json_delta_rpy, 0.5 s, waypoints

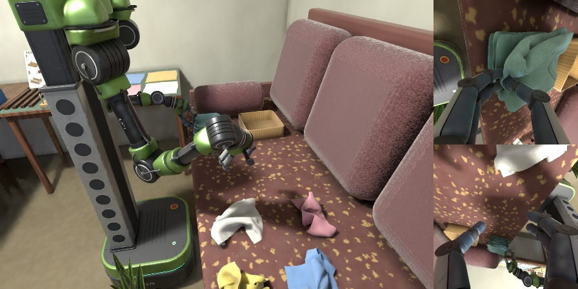R 464 -320 902, 0 42 -91, -94 -32 -15, 70, tips 0 -44 146, 12 43 147, -12 43 147. L 331 225 779, 47 -2 -88, 88 -4 47, 0, tips 0 4 144, 12 -10 146, -12 -8 147. Base. Camera 322 -1043 1454, 9 83 -55, 99 -14 -5

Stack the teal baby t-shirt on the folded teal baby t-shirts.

{"right": {"position": {"x": 0.3, "y": -0.3, "z": -0.2}, "grip": 0.56, "thumb": {"thumb_x": 0.0, "thumb_y": -0.3, "thumb_z": 0.0}, "index": {"index_x": 0.0, "index_y": -0.2, "index_z": 0.0}, "middle": {"middle_x": 0.0, "middle_y": 0.3, "middle_z": 0.0}}, "left": {"position": {"x": -0.5, "y": 0.0, "z": -1.1}, "rotation": {"roll": -0.1, "pitch": 0.2, "yaw": 0.0}, "grip": 0.49, "thumb": {"thumb_x": 0.0, "thumb_y": 39.5, "thumb_z": 1.4}, "index": {"index_x": 0.0, "index_y": -28.2, "index_z": 1.0}, "middle": {"middle_x": 0.0, "middle_y": -34.3, "middle_z": -0.4}}, "base": {"forward": 0.1, "left": 0.1, "turn_left": 0.0}}
